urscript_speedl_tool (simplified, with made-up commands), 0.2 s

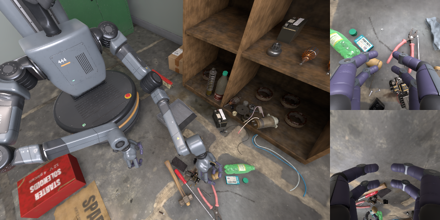R -244 910 329, 17 99 0, -1 0 100, 26, tips 22 -23 156, 22 23 156, -22 23 156, -22 -23 156. L 193 941 215, 38 82 -42, -74 0 -67, 36, tips 22 28 176, 22 -28 176, -22 -28 176, -22 28 176. Camera 1019, -7 80 60, 100 9 0

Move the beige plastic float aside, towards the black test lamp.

right: speedl(in_tool([0.000, 0.000, 0.000, 0.00, 0.00, 0.00]), a=5)
right: rq_move(210)
right: set_thumb([0.000, 0.000, 0.000])
right: set_index([0.000, 0.000, 0.000])
right: set_middle([0.000, 0.000, 0.000])
right: set_ring([0.000, 0.000, 0.000])
left: speedl(in_tool([0.002, -0.018, -0.002, -0.04, 0.13, 0.08]), a=5)
left: rq_move(187)
left: set_thumb([0.000, 0.019, 0.000])
left: set_index([0.000, -0.021, -0.001])
left: set_middle([0.000, -0.021, -0.001])
left: set_ring([0.000, 0.018, 0.000])
